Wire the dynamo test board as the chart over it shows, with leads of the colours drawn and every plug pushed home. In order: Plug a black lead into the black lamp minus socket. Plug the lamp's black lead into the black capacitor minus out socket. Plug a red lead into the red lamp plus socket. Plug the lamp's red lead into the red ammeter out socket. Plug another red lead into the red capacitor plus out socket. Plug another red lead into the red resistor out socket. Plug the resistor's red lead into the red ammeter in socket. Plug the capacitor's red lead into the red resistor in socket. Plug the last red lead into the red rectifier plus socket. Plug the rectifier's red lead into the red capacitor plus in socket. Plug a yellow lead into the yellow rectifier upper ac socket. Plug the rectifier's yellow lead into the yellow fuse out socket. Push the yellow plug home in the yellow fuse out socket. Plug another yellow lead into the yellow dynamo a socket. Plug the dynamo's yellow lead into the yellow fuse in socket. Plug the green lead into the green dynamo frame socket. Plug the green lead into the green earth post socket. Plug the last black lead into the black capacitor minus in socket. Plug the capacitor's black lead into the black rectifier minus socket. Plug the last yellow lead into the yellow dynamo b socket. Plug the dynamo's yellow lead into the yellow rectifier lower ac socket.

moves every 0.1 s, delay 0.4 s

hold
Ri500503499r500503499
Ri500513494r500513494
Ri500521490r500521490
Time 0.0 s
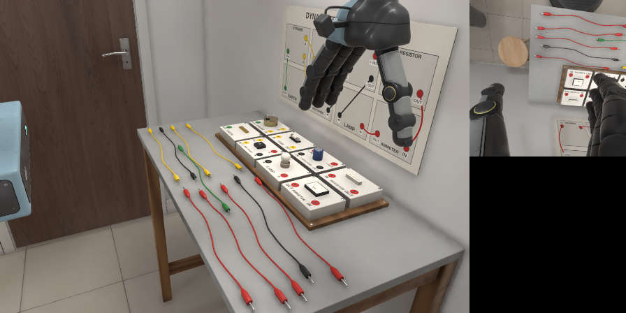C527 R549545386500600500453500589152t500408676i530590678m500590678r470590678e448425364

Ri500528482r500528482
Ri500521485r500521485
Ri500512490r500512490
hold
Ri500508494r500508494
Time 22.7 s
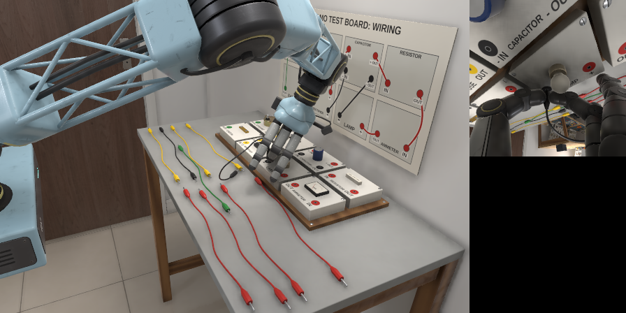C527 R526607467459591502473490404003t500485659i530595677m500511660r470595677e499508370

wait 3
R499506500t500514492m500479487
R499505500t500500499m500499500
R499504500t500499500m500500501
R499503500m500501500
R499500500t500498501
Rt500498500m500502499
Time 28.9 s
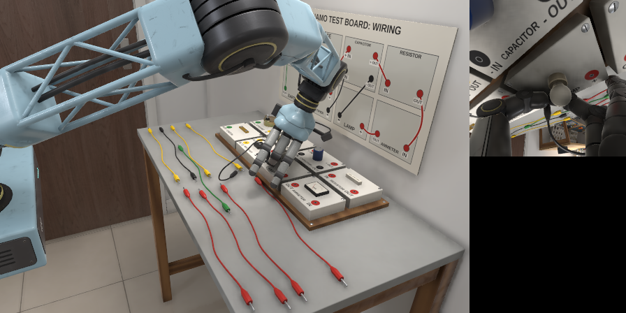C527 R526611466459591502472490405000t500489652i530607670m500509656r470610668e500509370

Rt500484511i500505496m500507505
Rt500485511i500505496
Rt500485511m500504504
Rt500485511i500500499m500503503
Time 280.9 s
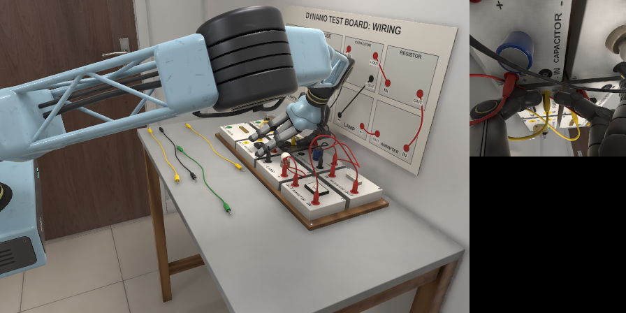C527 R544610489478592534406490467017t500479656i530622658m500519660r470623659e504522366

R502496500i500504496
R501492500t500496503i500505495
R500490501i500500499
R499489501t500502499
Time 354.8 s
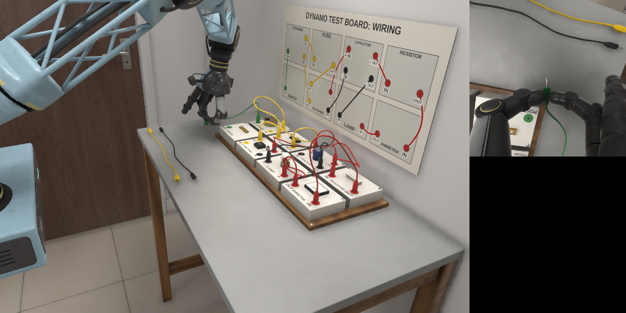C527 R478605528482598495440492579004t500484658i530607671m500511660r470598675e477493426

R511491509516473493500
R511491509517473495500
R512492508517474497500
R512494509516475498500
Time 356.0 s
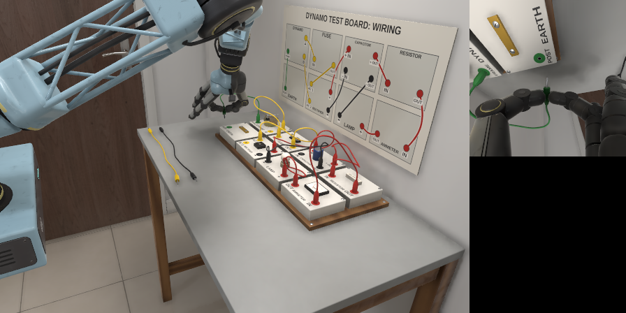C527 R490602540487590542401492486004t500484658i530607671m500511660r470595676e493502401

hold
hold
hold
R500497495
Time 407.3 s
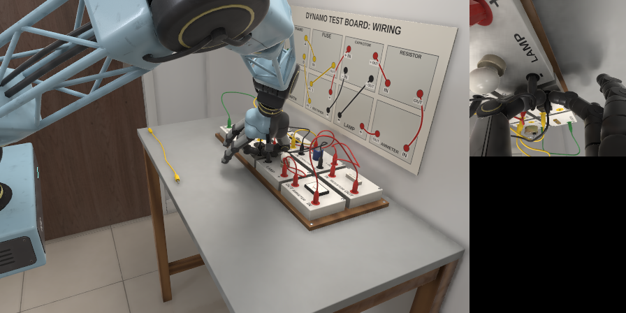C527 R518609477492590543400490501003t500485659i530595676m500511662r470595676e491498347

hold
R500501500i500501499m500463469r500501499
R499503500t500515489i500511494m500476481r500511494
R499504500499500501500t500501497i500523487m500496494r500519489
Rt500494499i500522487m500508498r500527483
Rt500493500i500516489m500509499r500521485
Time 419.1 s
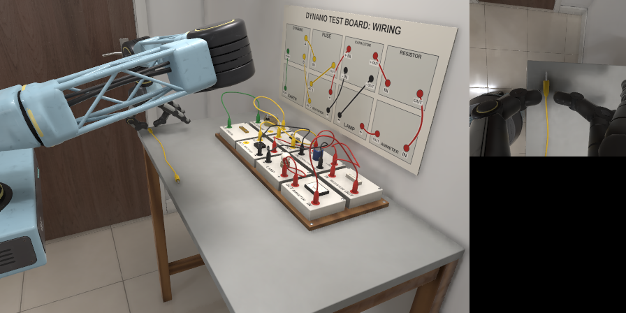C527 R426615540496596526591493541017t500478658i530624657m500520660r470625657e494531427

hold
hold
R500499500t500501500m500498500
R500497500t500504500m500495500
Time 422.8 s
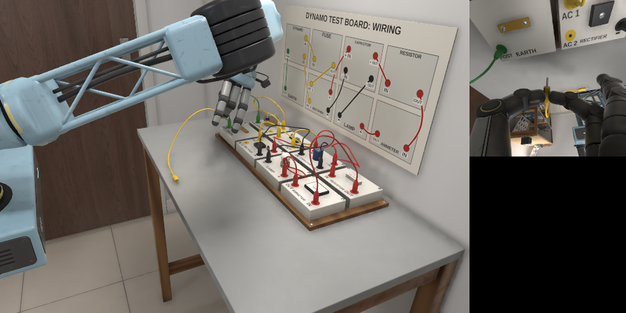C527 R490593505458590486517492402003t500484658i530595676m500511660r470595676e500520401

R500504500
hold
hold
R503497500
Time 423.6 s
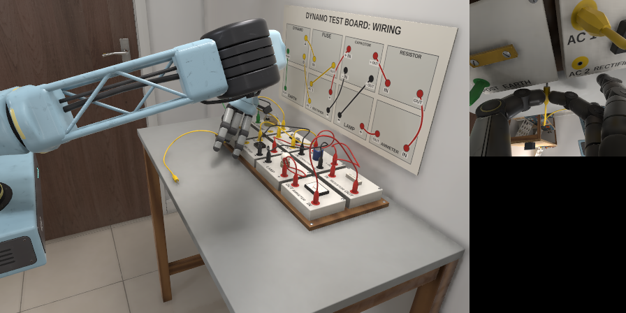C527 R491611505458590486515492401003t500484658i530595676m500511660r470595676e503529401

R509492502500500497500t500507495i500499501m500491495r500499501
R509494502501500496500t500506496m500493496
R509496501
R508498501500500498500
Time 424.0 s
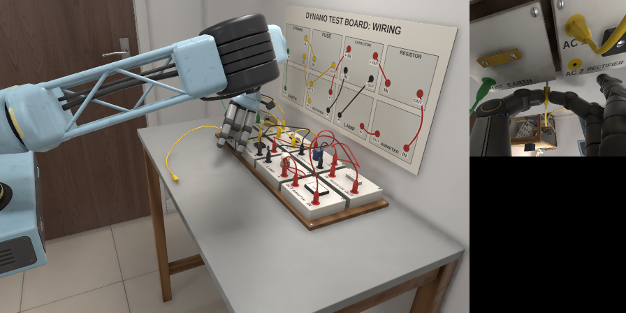C527 R494607505460591487515493401003t500484658i530595676m500511661r470595676e502527401

R506499501500500498500t500505497m500492496r500500499
R502497500
R500493499
R500486500
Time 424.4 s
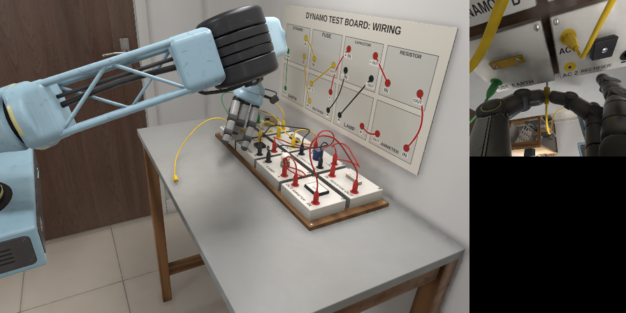C527 R498605506464592488514493401003t500484658i530594677m500511661r470594677e501524401

R500477500
R500463500
R500453500
R500452500
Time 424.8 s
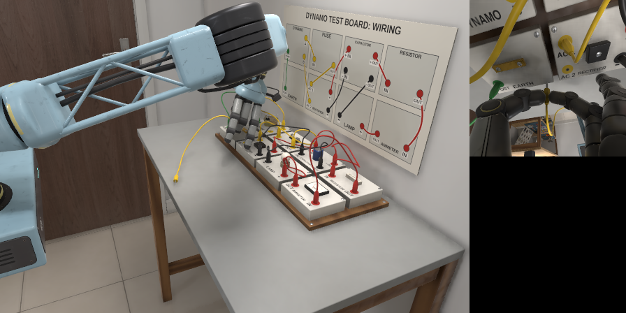C527 R500604506465593488514492401003t500484658i530594677m500511661r470593676e501523402

R501458500500502500500t500506497i500501499m500490495r500501500
R505472502500508500500t500507496m500489494
R509485503500514500500m500488493
R514496504501521500500t500509495m500486492
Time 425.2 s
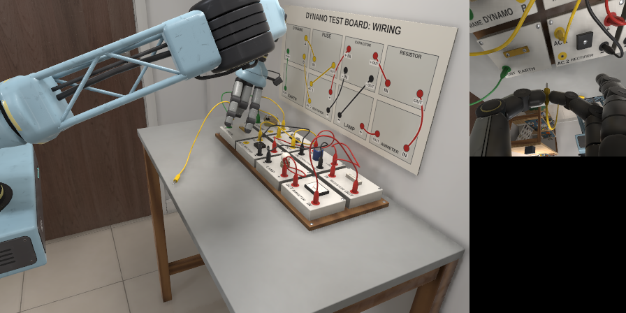C527 R500589506465593488514493401003t500484658i530594677m500511661r470594676e499516401

R516501504501527500500t500510494m500485491
R518503505501530500500m500483490
R518504506502531500500
R518504506502531499500
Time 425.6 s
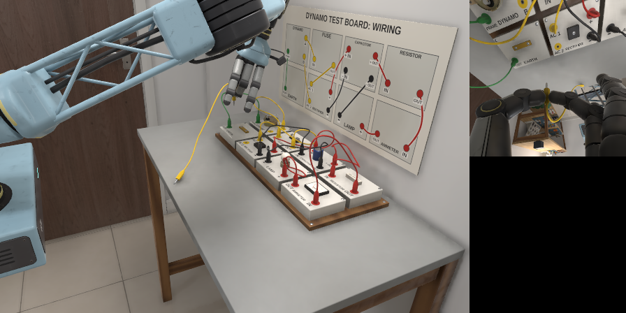C527 R501576507465593491506493400003t500484658i530594676m500511661r470595676e496509400

R518503505501531499500m500483489
R518502506501531499500
R517503506502530499500
R518503506502530498500
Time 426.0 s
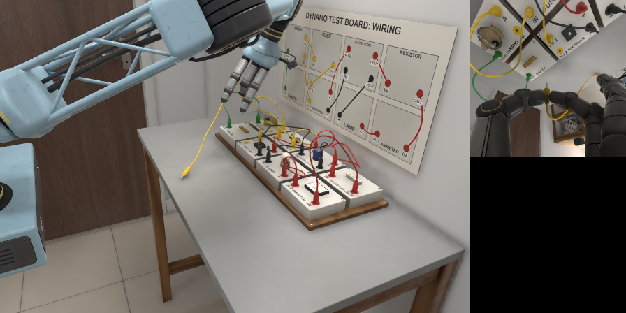C527 R508576510465593507466494406003t500484658i530595676m500511661r470595676e497507393

R517503506501531498500
R517503507501531498500
R517503506501530498500
R515503505500527499500
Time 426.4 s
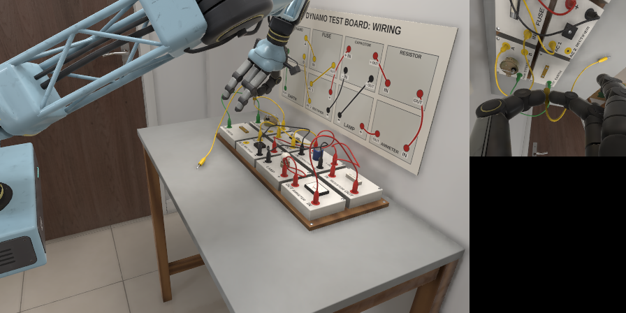C527 R517578513474593525423496436003t500484658i530595676m500511661r470595676e495502387

R512503505500522499500
R508506504500514499500
R505508501500508499500
R502507500
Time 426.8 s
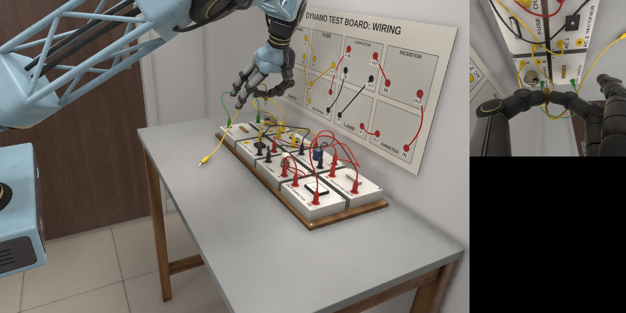C527 R525579516490593534403498477003t500484658i530595676m500511661r470595676e491493386

hold
hold
hold
hold
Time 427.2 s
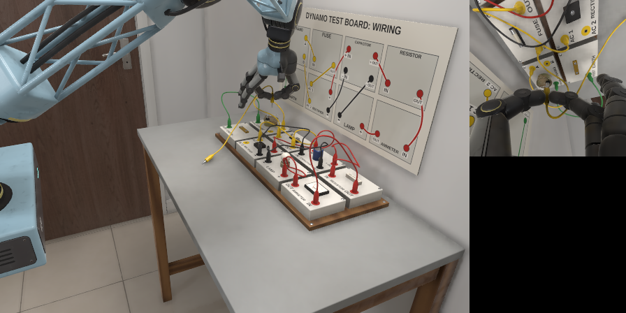C527 R529582518499593536400498501003t500484658i530595676m500511661r470595676e488489389

hold
hold
hold
hold
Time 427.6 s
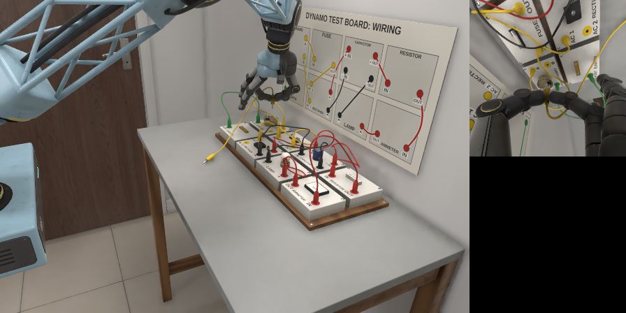C527 R529583518499593536400499501003t500484658i530595676m500511661r470595676e488489389

hold
R500508501
R500517501
R500522501
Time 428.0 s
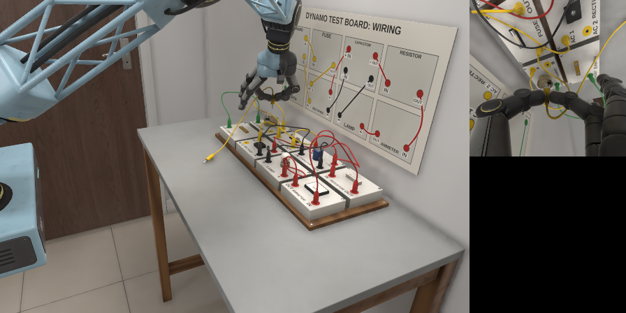C527 R529583518499593536400499501003t500484658i530595676m500511661r470595676e488489389

R499521500
R499520500
R500521500
R500520500
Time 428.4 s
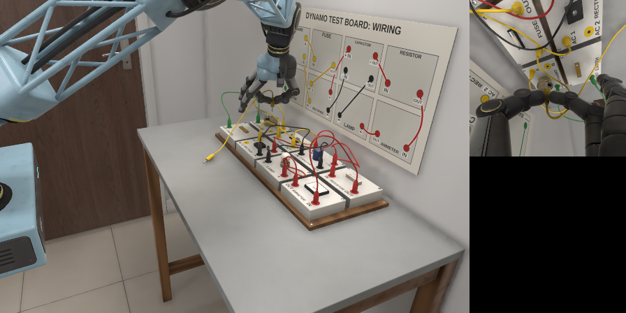C527 R529586518499593536400499501003t500484658i530595676m500511661r470595676e489491389

R500517500
R500509500
hold
hold
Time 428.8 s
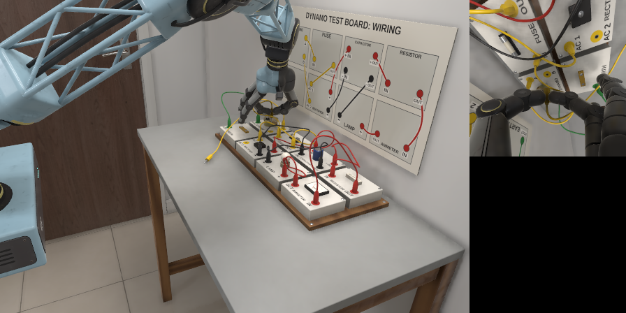C527 R529595518499593536400499501003t500484658i530595676m500511661r470595676e491494391

hold
hold
R500503500502500501500
R500506501504500502500
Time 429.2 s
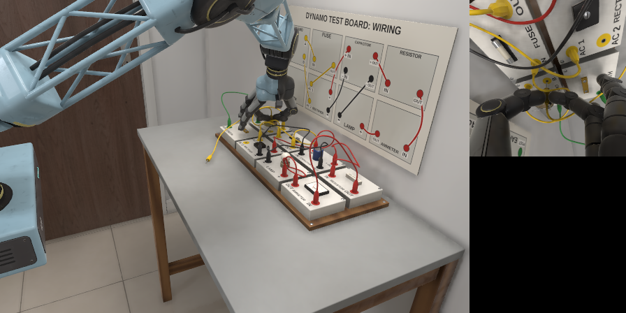C527 R529600518499593536400499501003t500484658i530595676m500511661r470595676e492496391

R501507502503500502500
R500506503
R498504503
R499503501
R500502500
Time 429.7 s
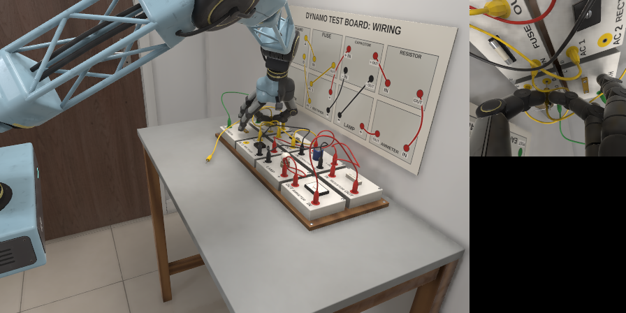C527 R529601519498592538400497501003t500484658i530595676m500511661r470595676e493498390

R500501500t500510495m500484490
Rt500507497i500499501m500489494r500499501
Rt500505497m500490494
R500501500t500507496i500501500m500488493r500501500
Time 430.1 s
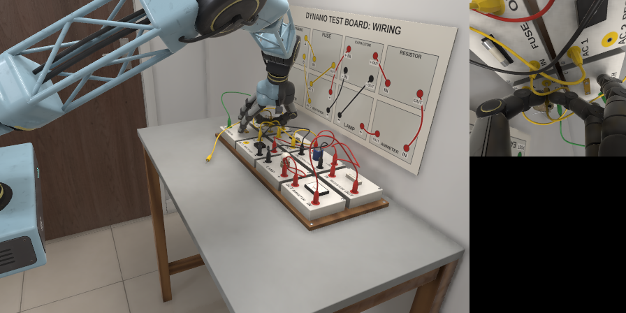C527 R529603519497592539400496501003t500484658i530595676m500511661r470595676e494500390

R500502499500500501500t500510494i500503499m500483489r500503499
R500504499500500502500t500514492m500477485r500502499
R500505499500500506500t500516490i500501499m500475482
R500506500500500510500t500517489i500499500m500473480r500499500
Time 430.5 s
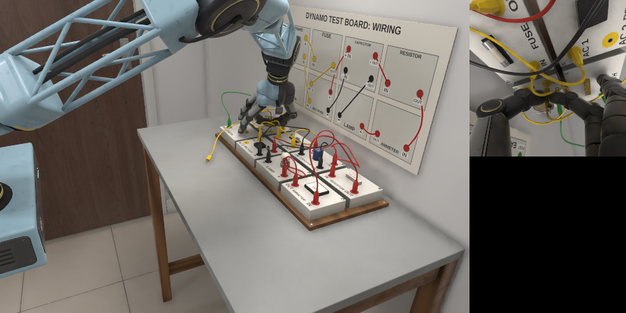C527 R529603519497592539400496501003t500484658i530594676m500511661r470595676e494500390

R500507500500500508500t500518489m500471479
R500507500500500504500i500499500r500499500
R499503500500500502500r500499500
Rm500470478
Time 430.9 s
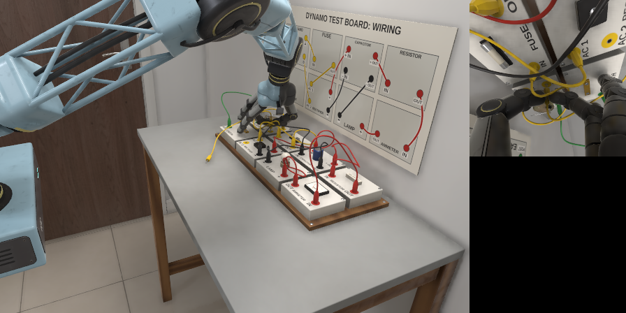C527 R529604519494592539400493501003t500485658i530597676m500512662r470596676e495502389

hold
hold
R499504500t500522485m500463469
Rt500523484m500462467
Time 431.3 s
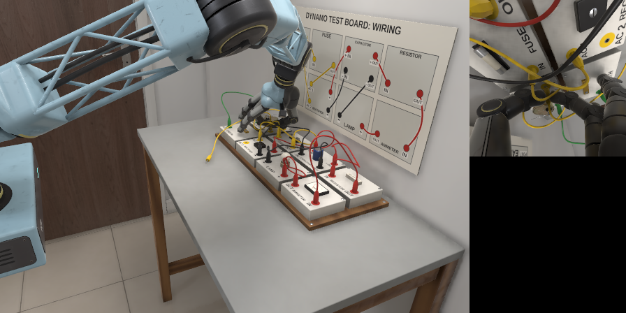C527 R529605519487591540401485501003t500486658i530595676m500512662r470595676e498507389

R499505500
Rt500524483
hold
hold
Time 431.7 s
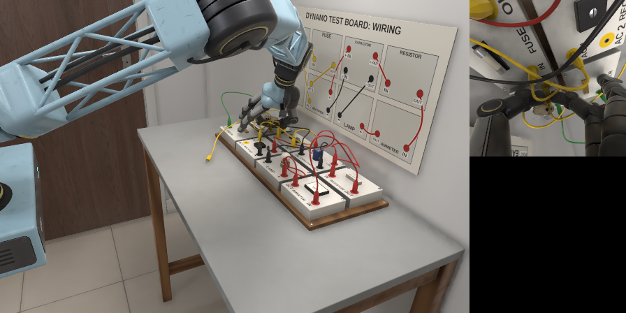C527 R529605519487591540401485501003t500486658i530595676m500512662r470594676e498508389

hold
R499508500
R500511500
R500512500
R500514500
R499514500
R499512501
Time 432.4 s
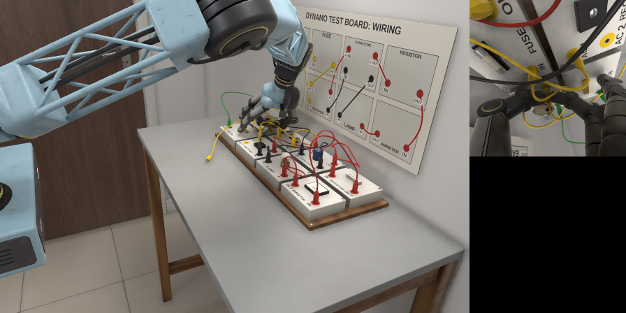C527 R529605519487591540401485501003t500486657i530595676m500513662r470594676e498508389

Ri500499501m500460465
hold
hold
hold
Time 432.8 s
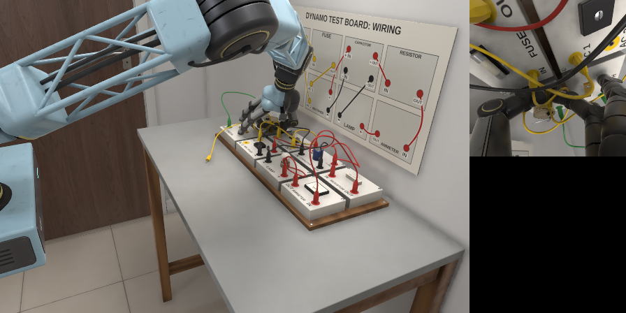C527 R530608519486591540401485501003t500487657i530595675m500513663r470594676e499509389

hold
hold
R500500500500500500500
hold
hold
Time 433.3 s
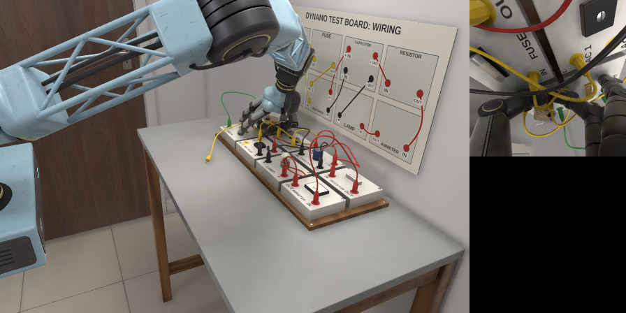C527 R530608519485591540401483501002t500487657i530596676m500513664r470594676e499510389

hold
R500500500500500500500
hold
hold
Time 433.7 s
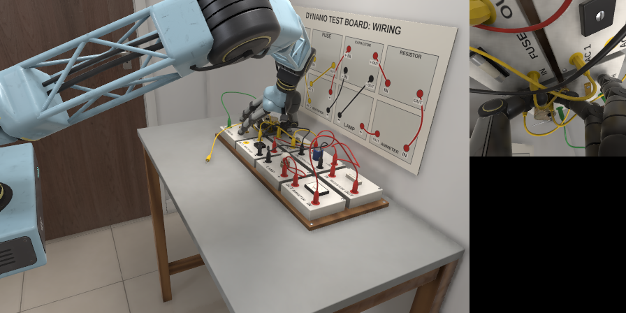C527 R530608519484591540402482501002t500487657i530595676m500513664r470594676e499510389

hold
Rt500522484m500459465
Rt500515490i500506497m500468474r500508497
Rt500502497i500511494m500488489r500520489
Rt500492501i500525485m500504495r500523486
Rt500490502m500507496r500519488
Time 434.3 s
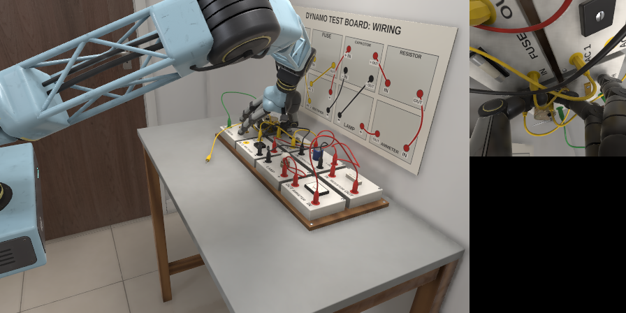C527 R530608519484590540402482502002t500488657i530595676m500513664r470594676e499511389

Rt500490502i500516489m500508498r500514489
Rt500495501i500509492
Ri500505495m500502501
hold
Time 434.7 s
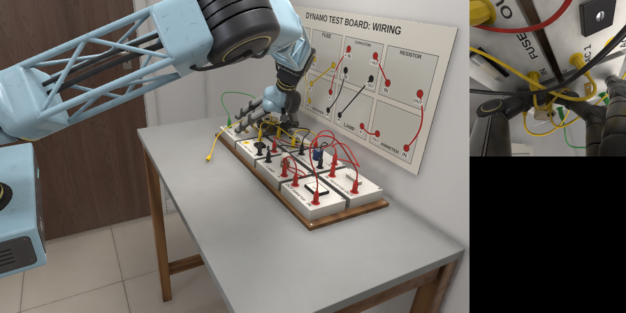C527 R530608519484591540402482501005t500485657i530612667m500513660r470613666e499510389

Ri500505496r500501499
Rt500501500i500505496m500499500
hold
hold
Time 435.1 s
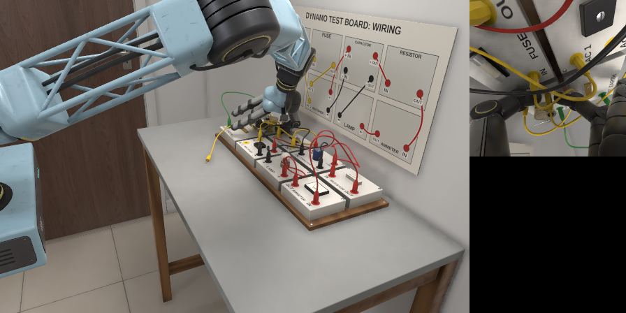C527 R530608519485591540402483502019t500478658i530621660m500520660r470624657e499510389

R498497501500500499500i500501499
R497494503500499498500
R496490503
R498488502500500499500
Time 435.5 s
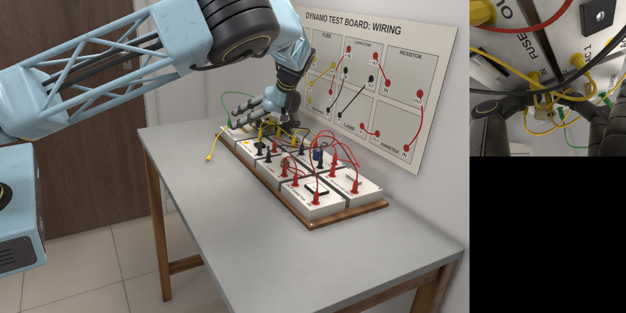C527 R530608519485591540402483502018t500478658i530624657m500520660r470624657e499510389

R499491501
hold
hold
hold
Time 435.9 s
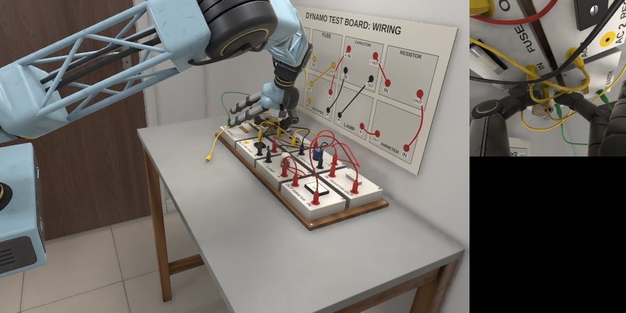C527 R529605520486591539401484501017t500478658i530625657m500519660r470624657e498508389

hold
Rt500502500m500498500
Rt500505500m500495500
Rm500495500
Rt500504500m500495500
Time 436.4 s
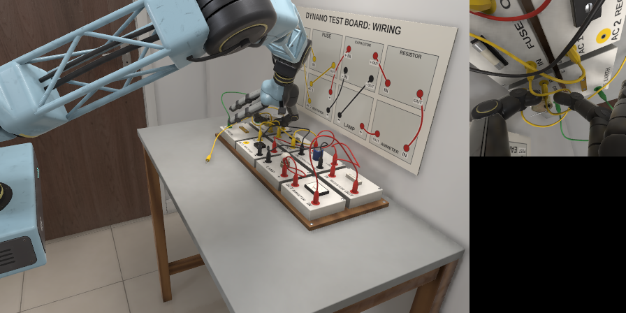C527 R529604520486591539401485501017t500478658i530625657m500519660r470624657e498507389

Rt500501500m500495500
Rt500498500m500495500
Rm500495500
Rm500495500
Rm500495500
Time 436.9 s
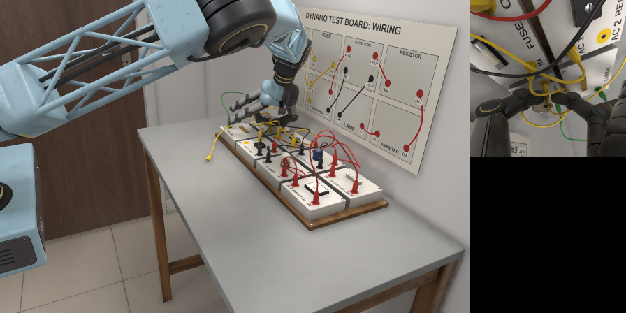C527 R529604520486591539401485501008t500483658i530625657m500514660r470624657e498507389

Rm500498500
Rt500508496i500498502m500491494r500498502
Rt500515491i500494505m500480485r500495505
Rt500522486i500493506m500470475r500493506
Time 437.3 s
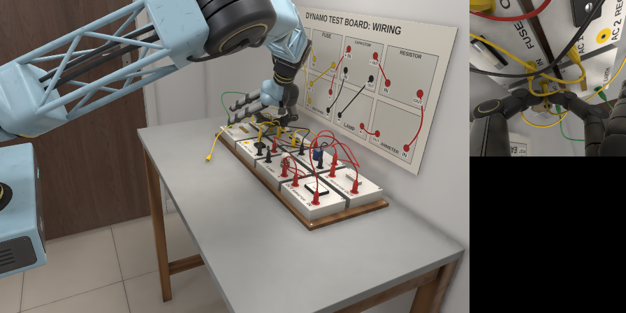C527 R529604520486591539401485501004t500481658i530625657m500509660r470624657e498507389

Rt500523485i500492506m500469473r500492506
Rt500521488i500492506m500471478r500492506
Rt500518490i500492506m500475482r500492506
R499502500t500515492i500492505m500479486r500492505
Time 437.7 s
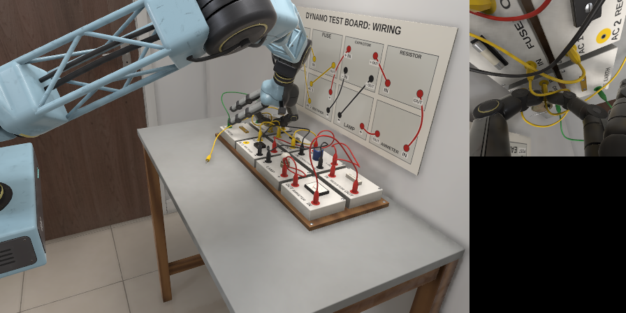C527 R529604520486591539401485501003t500481658i530622660m500508661r470622659e498507389

R499503500t500516490i500492505m500476483r500492505
R500504500t500519489i500492505m500473480r500492505
R500505500t500521487i500492505m500470477r500492505
Rt500523485i500492505m500467473r500492505
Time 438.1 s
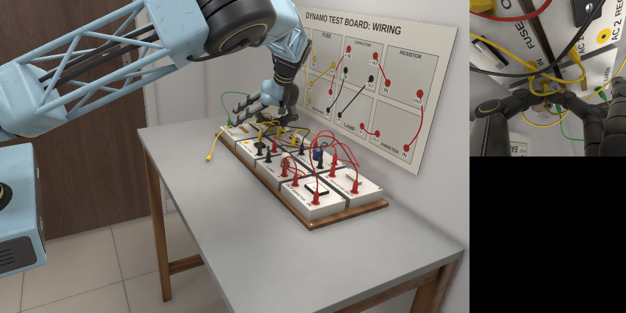C527 R529603520487591540401485501003t500482659i530613667m500509661r470613667e497507389

R499506500t500525483i500493504m500464469r500493504
Rt500526482m500463467
Ri500498501
Ri500499500
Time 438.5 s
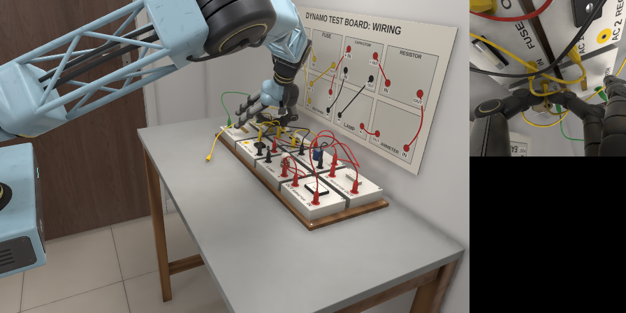C527 R529603520487591540401485501003t500482659i530603672m500509661r470603673e498507389

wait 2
R499508500i500498501r500499500
R499510500
R500512500
R500513501i500498500r500498501
hold
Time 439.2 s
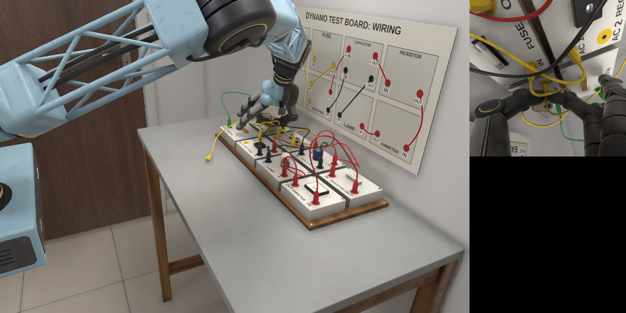C527 R529604520487591540401485501003t500482659i530597675m500509661r470598675e498507389

hold
hold
R499507500t500524484i500504499m500466472r500502498
R499506500t500513491i500515493m500481485r500514492
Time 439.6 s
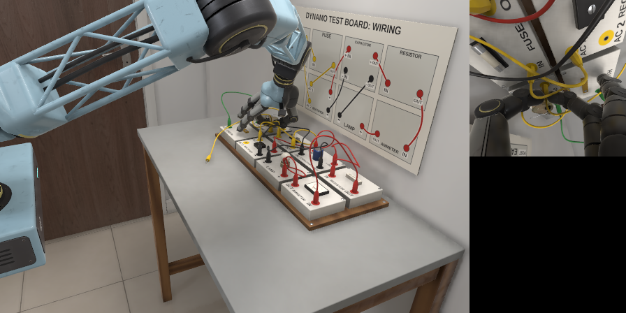C527 R529605520487591540401485501003t500483659i530595676m500510661r470596676e498508389

Rt500501498i500518490m500502496r500520489
R500505500t500496500i500521487m500510499r500523486
Rt500495500i500516489m500511500r500517488
Rt500494500i500513490m500511501r500508493
Rt500497500i500507494m500504501r500505496
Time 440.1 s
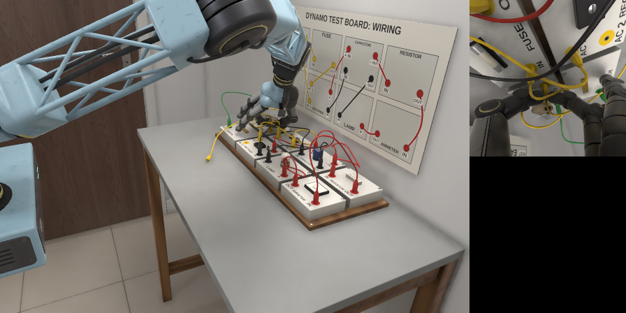C527 R529605520487591540401485501003t500482659i530602673m500509661r470601673e498507389

Rt500499500r500505496
hold
Rt500501500m500499500
R500498500
